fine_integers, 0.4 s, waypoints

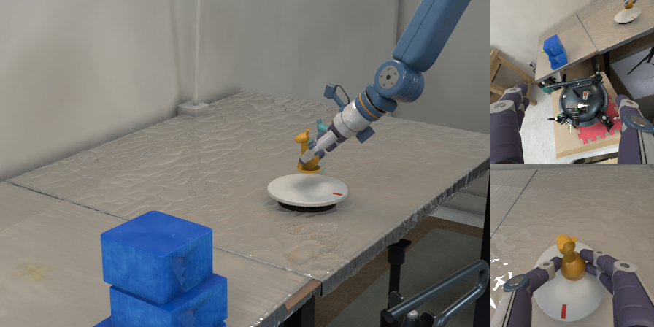R 693 -456 96, 58 -41 -70, -60 -80 -3, 28, tips 0 -23 145, 12 19 145, -12 25 147. L 592 280 299, 63 -50 -60, -78 -46 -43, 126, tips 0 75 145, 12 -74 147, -12 -74 147. Camera 1124 1018 621, -19 -92 -34, -98 20 0
69345,-45574,9601,25625,-8773,10896,2806,0,-2306,14518,1151,1874,14537,-1151,2546,14688,59186,28022,29930,22555,-15992,13831,12610,0,7515,14544,1151,-7407,14653,-1152,-7407,14654

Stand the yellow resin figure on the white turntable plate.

69541,-44361,9201,25808,-8510,10972,1381,0,-1483,14302,1151,1649,14511,-1151,1437,14464,59212,28019,29932,22564,-15989,13804,12610,0,7514,14544,1152,-7408,14653,-1152,-7408,14653
